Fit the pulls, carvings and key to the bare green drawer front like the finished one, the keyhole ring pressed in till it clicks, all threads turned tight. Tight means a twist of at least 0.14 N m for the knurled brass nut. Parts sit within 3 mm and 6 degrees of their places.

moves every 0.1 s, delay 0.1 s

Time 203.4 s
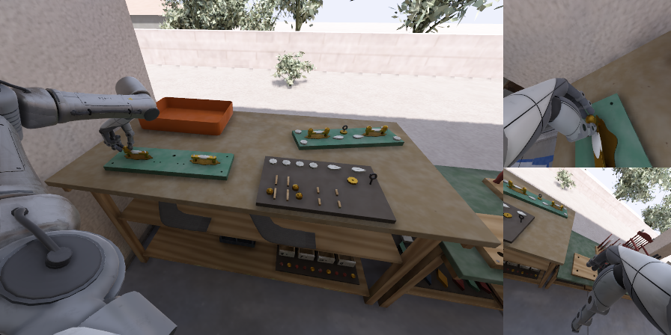C539 R652555270500600500549500587103t509490633i525612635m507613635r489613631e610484167 L377602411500600500599500510016t516466634i526435636m507434635r489456571e382532328 E529539

Li500506500m500501500
Lt500496499i499501499m500502499
Lt501489497i499502498m499503498r500500498
Lt501486497i498503498m499505498r500500497
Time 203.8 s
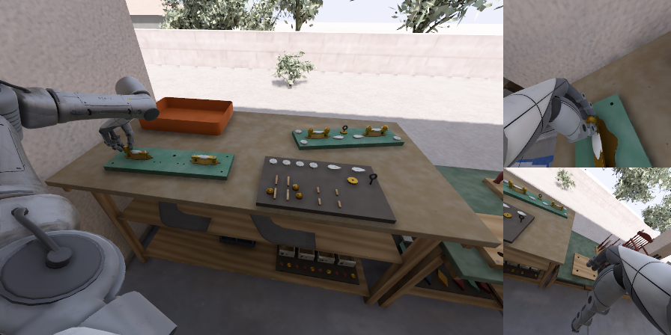C539 R652555270500600500549500587103t509490633i525612635m507613635r489613631e610484167 L377602411500600500599500510014t516466634i526437635m507436635r489456571e382532328 E529539

Lt501490497m500504498r500500497
Lt501491498r500500497
L500499498501503500500t500492498i499505498r500500497
L500499498500508500500t500491498r500500497
